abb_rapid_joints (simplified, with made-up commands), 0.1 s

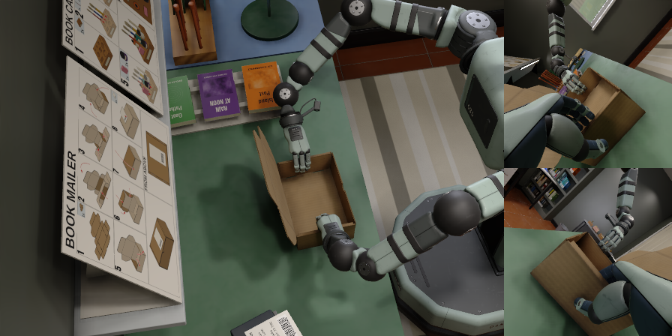R joints 99 35 42 75 -10 -48 -100, 536 -114 37, 0 35 -94, 1 94 35, 4, tips 13 31 102, 17 47 105, 3 48 104, -11 51 102. L joints 116 20 7 77 -46 -42 -74, 531 132 82, 1 -22 -98, 1 98 -22, 34, tips 12 -16 105, 18 -63 105, 3 -63 105, -11 -63 102. Torso joints 636. Base. Camera 802 930 1653, -6 -55 -83, -97 21 -7
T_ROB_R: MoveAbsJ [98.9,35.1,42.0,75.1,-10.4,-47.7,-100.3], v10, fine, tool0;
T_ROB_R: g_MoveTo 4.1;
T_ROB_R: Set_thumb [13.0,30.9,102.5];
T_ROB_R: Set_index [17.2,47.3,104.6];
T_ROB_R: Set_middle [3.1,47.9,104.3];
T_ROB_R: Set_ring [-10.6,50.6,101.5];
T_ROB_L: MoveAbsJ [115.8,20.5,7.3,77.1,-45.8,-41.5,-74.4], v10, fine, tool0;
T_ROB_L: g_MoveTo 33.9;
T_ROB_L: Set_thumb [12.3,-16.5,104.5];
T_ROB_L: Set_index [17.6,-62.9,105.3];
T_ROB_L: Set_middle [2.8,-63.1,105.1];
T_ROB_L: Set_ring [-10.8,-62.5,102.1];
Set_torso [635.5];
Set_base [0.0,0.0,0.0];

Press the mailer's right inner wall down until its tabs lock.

T_ROB_R: MoveAbsJ [92.9,34.9,44.8,70.1,-13.7,-50.4,-100.3], v300, fine, tool0;
T_ROB_R: g_MoveTo 0.0;
T_ROB_R: Set_thumb [15.5,50.8,94.0];
T_ROB_R: Set_index [16.4,33.2,98.7];
T_ROB_R: Set_middle [3.8,41.0,101.4];
T_ROB_R: Set_ring [-10.6,48.1,100.5];
T_ROB_L: MoveAbsJ [114.0,19.7,7.7,75.5,-44.8,-41.9,-73.9], v80, fine, tool0;
T_ROB_L: g_MoveTo 38.0;
T_ROB_L: Set_thumb [12.5,-16.4,104.1];
T_ROB_L: Set_index [17.6,-63.4,106.0];
T_ROB_L: Set_middle [1.9,-71.1,109.0];
T_ROB_L: Set_ring [-10.7,-62.0,102.4];
Set_torso [634.5];
